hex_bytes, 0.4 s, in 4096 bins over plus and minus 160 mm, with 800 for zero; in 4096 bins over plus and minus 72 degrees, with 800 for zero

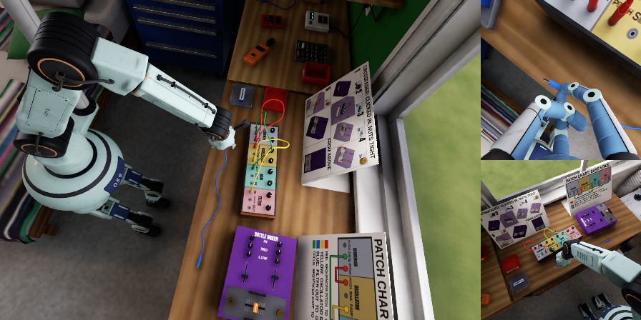R -10 803 450, 8 95 30, -6 30 -95, 13, tips 0 27 99, 7 3 146, -7 5 146. Base. Camera 1759, 6 90 42, 100 -6 0

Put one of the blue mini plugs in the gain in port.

7889556336D399659EF00800800800800800800800800800800800800
